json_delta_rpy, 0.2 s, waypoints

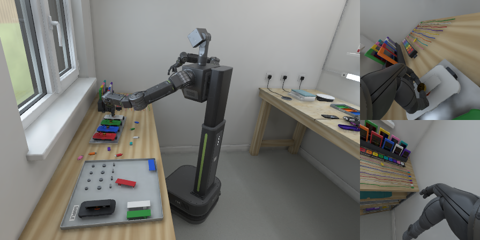R 481 -266 1082, 0 -1 -100, 100 0 0, 81, tips 13 -11 103, 20 90 104, 5 89 105, -8 34 55, -18 33 50. L 562 373 844, -1 0 -100, -68 73 1, 8, tips 15 -24 91, 15 -52 92, 5 -37 56, -8 -33 51, -18 -33 46. Base. Camera -651 1342 1525, 48 -77 -42, -82 -56 8

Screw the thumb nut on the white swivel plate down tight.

{"right": {"position": {"x": -0.2, "y": 0.5, "z": 0.6}, "grip": 0.99, "thumb": {"thumb_x": 0.0, "thumb_y": 0.0, "thumb_z": 0.2}, "middle": {"middle_x": 0.0, "middle_y": 0.2, "middle_z": 0.0}, "ring": {"ring_x": 0.0, "ring_y": 0.3, "ring_z": -0.6}, "little": {"little_x": 0.1, "little_y": 0.1, "little_z": -0.6}}, "left": {"position": {"x": 0.0, "y": -0.1, "z": -0.1}, "grip": 0.15, "thumb": {"thumb_x": 0.0, "thumb_y": 2.4, "thumb_z": 0.0}, "index": {"index_x": -0.1, "index_y": -4.6, "index_z": 0.0}, "middle": {"middle_x": 0.0, "middle_y": -0.9, "middle_z": 0.1}, "ring": {"ring_x": -0.8, "ring_y": -1.5, "ring_z": 0.0}, "little": {"little_x": -0.1, "little_y": -0.9, "little_z": -1.2}}, "base": {"forward": -0.2, "left": 0.2, "turn_left": 0.0}}
